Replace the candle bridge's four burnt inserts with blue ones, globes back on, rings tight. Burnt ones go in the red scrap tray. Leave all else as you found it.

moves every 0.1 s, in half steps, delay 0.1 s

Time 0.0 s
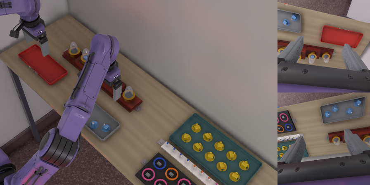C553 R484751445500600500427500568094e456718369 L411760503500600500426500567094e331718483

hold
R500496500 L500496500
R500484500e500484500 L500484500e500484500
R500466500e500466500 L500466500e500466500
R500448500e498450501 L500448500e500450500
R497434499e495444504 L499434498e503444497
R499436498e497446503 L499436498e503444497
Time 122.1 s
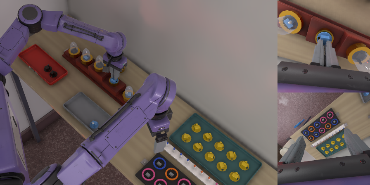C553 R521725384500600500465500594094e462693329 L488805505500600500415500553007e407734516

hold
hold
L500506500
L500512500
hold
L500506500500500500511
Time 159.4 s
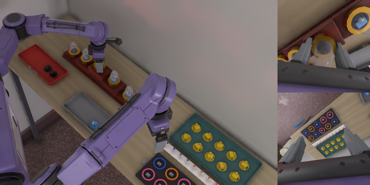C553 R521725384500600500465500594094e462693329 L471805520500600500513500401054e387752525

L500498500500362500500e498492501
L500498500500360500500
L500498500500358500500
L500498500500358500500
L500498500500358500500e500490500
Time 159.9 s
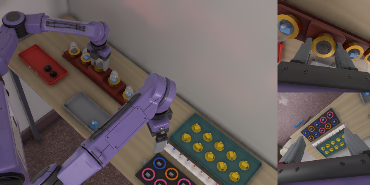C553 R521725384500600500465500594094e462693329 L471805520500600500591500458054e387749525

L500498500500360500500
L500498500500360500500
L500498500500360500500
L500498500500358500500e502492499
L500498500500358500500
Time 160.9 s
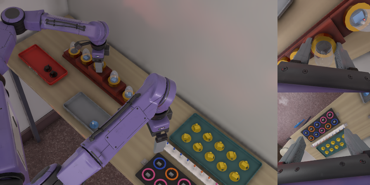C553 R521725384500600500465500594094e462693329 L470804520500600500493500600054e387744524

L501500502500358500500
L501500502500360500500e497488499
L501500502500360500500
L501500502500362500500
L501500502500374500500e499488498
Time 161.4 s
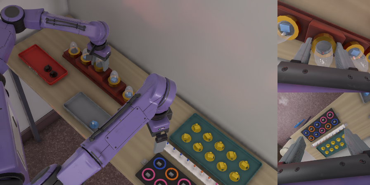C553 R521725384500600500465500594094e462693329 L470804520500600500410500545054e387741524

L501500502500394500500
L501500502500432500500
hold
hold
L501500502500498500500
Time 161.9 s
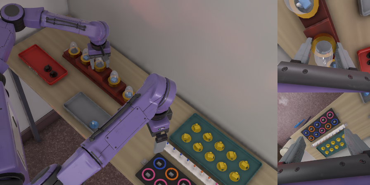C553 R521725384500600500465500594094e462693329 L470804520500600500402500478054e387739524

hold
hold
L501500502500500500510
L501500502500500500507
L500500500
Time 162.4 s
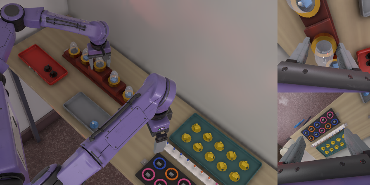C553 R521725384500600500465500594094e462693329 L471804520500600500403500476064e387739524

hold
L499500498500518500500
L499500498500546500500
L500500500500582500500e499514503
L500500500500610500500
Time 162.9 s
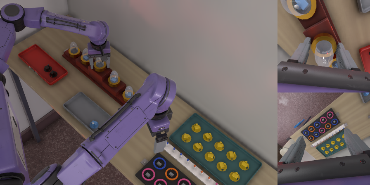C553 R521725384500600500465500594094e462693329 L471804520500600500400500491061e387739524

L500500500500630500500
L500500500502638499500
L500500500502642499500e499516503
L498500501500642500500
L498500501501642502500
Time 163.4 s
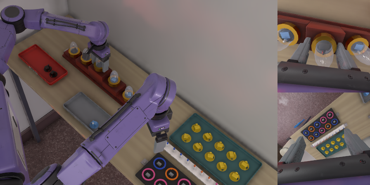C553 R521725384500600500465500594094e462693329 L471804520500600500435500576061e387742524

L500500500500640500500e503514501
L500500500500642500500
L500500500500642500500
L500498500500642500500e503516501
L500500500500642500500
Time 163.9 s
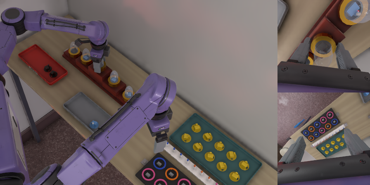C553 R521725384500600500465500594094e462693329 L471804520500600500533500594061e387745525

L500500500502642499500
L500500500502640499500
L499500498502640499500
L500500500501642502500e503514501
L500500500501642502500
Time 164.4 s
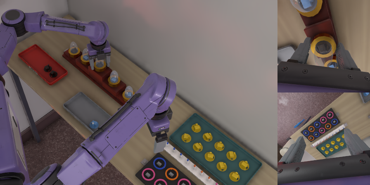C553 R521725384500600500465500594094e462693329 L471804520500600500598500519061e387747525

L500500500500642500500
L500500500500642500500
L500500500500642500500e499514503
L500498500500632500500
L499500498500616500500
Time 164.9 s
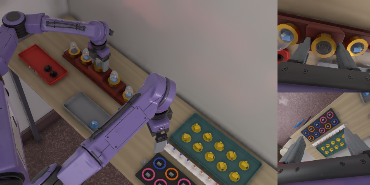C553 R521725384500600500465500594094e462693329 L471804520500600500566500425061e387750525

R500500500 L500500500500586500500
L500500500500550500500
hold
hold
L499500498500500500460
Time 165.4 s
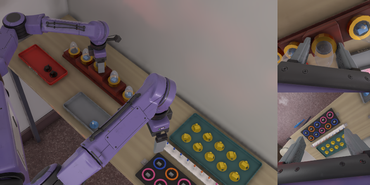C553 R521725384500600500465500594094e462693329 L471804520500600500523500403061e387751525

L500500500500500500460
L498500501500500500490
L498500501500500500490
L498498501500484500490
L500498500500456500500
L500498500500420500500e501498502
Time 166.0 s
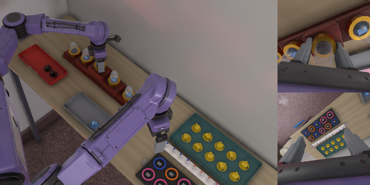C553 R522726384500600500465500594094e462693329 L471804520500600500527500404054e387751525

L500496500500390500500
L500496500500372500500
L500494500500364500500
L500494500500360500500e500490500
L500494500500360500500
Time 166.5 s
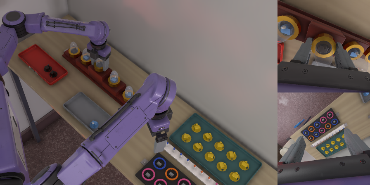C553 R521725385500600500465500594094e462693329 L471804520500600500590500456054e387749525

L500494500500360500500
L500494500500360500500
L500494500500360500500e502488499
L500494500500360500500
L502494499500360500500
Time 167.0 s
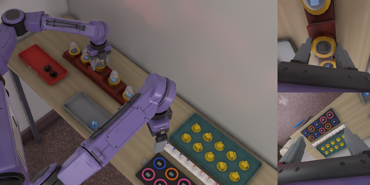C553 R521725385500600500465500594094e462693329 L470804520500600500584500554054e387747525

L502494499500360500500e502490499
L502494499502358499500
L502494499502358499500
L503494501500360500500
L503494501500360500500e499488498
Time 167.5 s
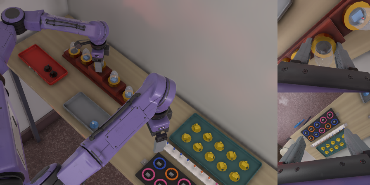C553 R521725385500600500465500594094e462692329 L470804520500600500496500600054e387745525

L503494501502360499500
L503494501502360499500
L503494501502360499500e499486498
L501494502500360500500
L501494502500368500500
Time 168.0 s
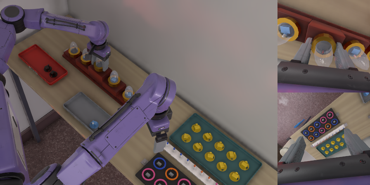C553 R521725384500600500465500594094e462693329 L470804520500600500413500549054e387742524

L501494502502384499500
L501494502502414499500e504492499
L501496502500450500500
hold
hold
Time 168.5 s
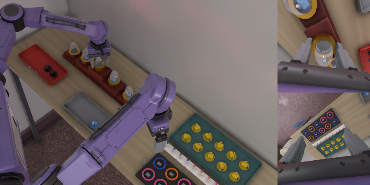C553 R521725384500600500465500594094e462693329 L471803520500600500401500483054e387739524

hold
hold
L500504500502500499506
L500506500500500500510
L500506500500500500507
L500500500
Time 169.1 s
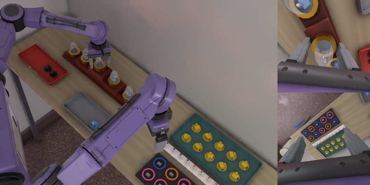C553 R521725384500600500465500594094e462693329 L471804520500600500402500482064e387740524

L500488500
L500476500
L500472500
L500476500
hold
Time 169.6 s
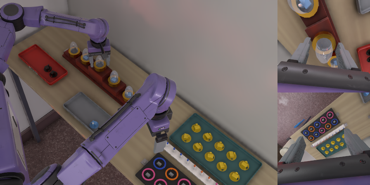C553 R521725384500600500465500594094e462693329 L471801520500600500402500482062e387739524

hold
hold
L499500498500500500496
hold
L499500498500500500496
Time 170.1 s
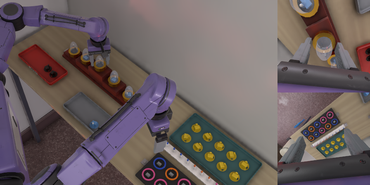C553 R521725384500600500465500594094e462693329 L471799520500600500402500482058e387738524

hold
L500500500500500500496
hold
L500498500500500500496
hold
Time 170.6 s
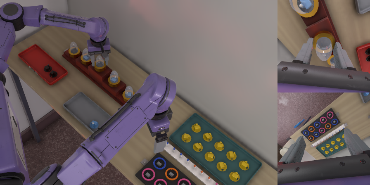C553 R521725384500600500465500594094e462693329 L471799520500600500402500482045e387738524

L500498500500500500496
hold
L500500500500500500496
hold
L500500500500500500496
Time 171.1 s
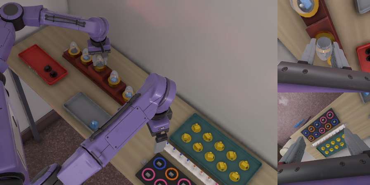C553 R521725384500600500465500594094e462693329 L471799520500600500402500482037e387738524

hold
L500500500500500500496
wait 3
L500486500
L500470500
L500444500
L500422500
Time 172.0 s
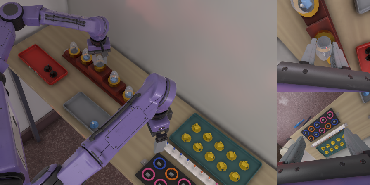C553 R521725385500600500465500594094e462693329 L471797520500600500402500482035e387737524

L504410505e506476494
L511412513
L520438529
L531470542
L542514555
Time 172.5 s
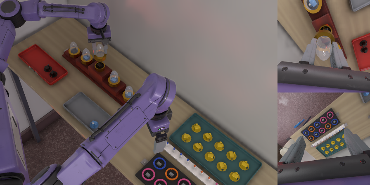C553 R521725384500600500465500594094e462693329 L472781522500600500402500482035e389732522

L549550564
L552580567
L550600566e558540491
L546612561e556550490
L539618552e553554488
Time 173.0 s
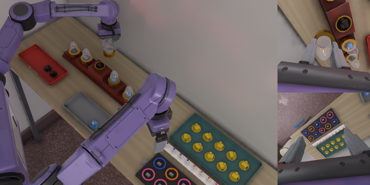C553 R521725384500600500465500594094e462693329 L482791535499600499402499482035e400735520

L531616540e549552488
L521610531e540548488
L512594517e525540492
L505576509e515532495
L501554502e506522498
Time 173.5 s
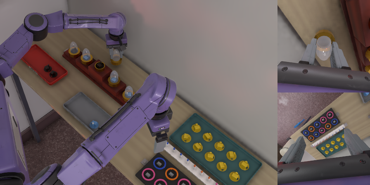C553 R521725385500600500465500594094e462693329 L488814543499600499402499482035e410745517

L500536500e504516499
hold
L500508500
hold
hold
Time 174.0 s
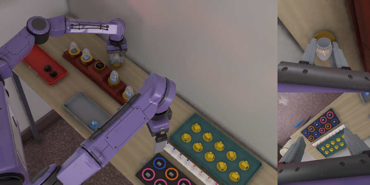C553 R521725384500600500465500594094e462693329 L489821543500600500402500482035e411748517

L500500500
hold
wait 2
L500500500500500500510
hold
hold
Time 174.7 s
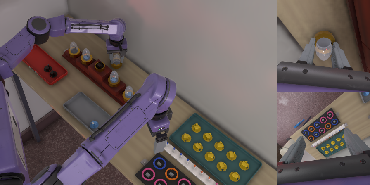C553 R521725384500600500465500594094e462693329 L489821543500600500402500482045e411748517

L500500500
hold
L500486500
L497466499500502500500
L497434497500516500500
L493406492500532500500
L487388481500548500500e470460510
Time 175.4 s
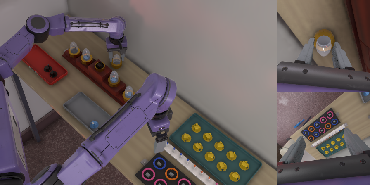C553 R521726385500600500465500594094e462693329 L488817543500600500401500484045e410746517

L477380470500560500492e458460514
L463386453500568500500e445464519
L452398438500572500500e435468520
L441428425501570502495e429482520
L436460416501566502500
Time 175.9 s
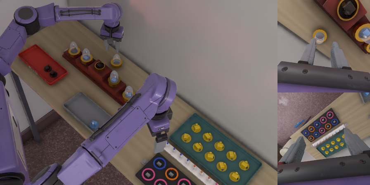C553 R521725384500600500465500594094e462693329 L483793536501600500403501526037e400738520

L440502421501560502500
L450538433499552503500
L466562455499540503500
L480574473499526503500
L492564488498514501500
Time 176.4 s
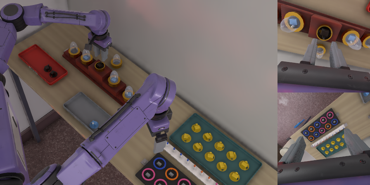C553 R521725384500600500465500594094e462693329 L472793521500600501423500564032e388739524

L496552495498506501492
L499530498
L500514500500500500492
hold
L500502500500500500492
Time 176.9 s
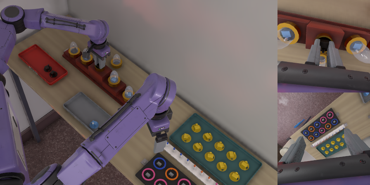C553 R521725384500600500465500594094e462693329 L471803520500600500427500568020e387742524

hold
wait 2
L498482501
L494460502500498500500e492496501
L479444505
L455444511500496500500
